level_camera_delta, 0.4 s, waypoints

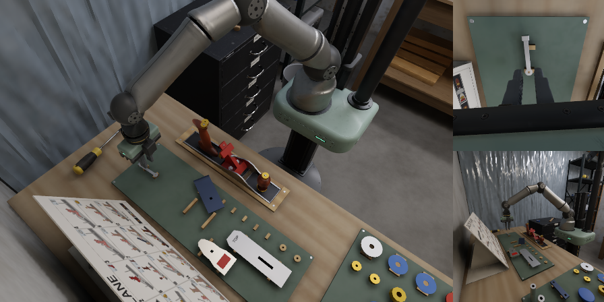R -216 736 476, 0 100 0, 55 -1 83, 16. Base. Camera 1639, 2 82 57, 100 -3 0

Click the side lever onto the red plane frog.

R500551500500500501500 B500500500
